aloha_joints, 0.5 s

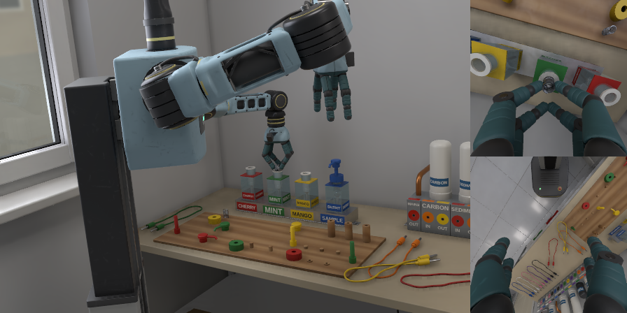R joints 109 21 -88 98 109 -96 -12, 411 -18 1257, 0 0 -100, 0 100 0, 112, tips 19 -66 131, 19 66 131, -19 66 131, -19 -66 131. L joints 10 62 2 59 60 -86 -54, 376 646 969, 0 0 -100, -90 43 0, 14, tips 19 15 130, 19 -15 130, -19 -7 128, -19 5 128. Torso joints 857. Base. Camera 112 -1282 1482, 6 97 -24, 99 -8 -8
[0.167, 1.085, 0.038, 1.028, 1.046, -1.502, -0.940, 0.12, 0.019, 0.015, 0.130, 0.019, -0.015, 0.130, -0.019, -0.007, 0.128, -0.019, 0.005, 0.128, 1.907, 0.371, -1.530, 1.711, 1.905, -1.684, -0.205, 1.00, 0.019, -0.066, 0.131, 0.019, 0.066, 0.131, -0.019, 0.066, 0.131, -0.019, -0.066, 0.131, 0.857, 0.000, 0.000, 0.000]

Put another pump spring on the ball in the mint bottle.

[0.168, 1.085, 0.038, 1.029, 1.044, -1.500, -0.938, 0.20, 0.019, 0.020, 0.131, 0.019, -0.020, 0.131, -0.019, -0.012, 0.129, -0.019, 0.010, 0.129, 1.906, 0.369, -1.530, 1.709, 1.905, -1.684, -0.205, 1.00, 0.019, -0.066, 0.131, 0.019, 0.066, 0.131, -0.019, 0.066, 0.131, -0.019, -0.066, 0.131, 0.857, 0.000, 0.000, 0.000]
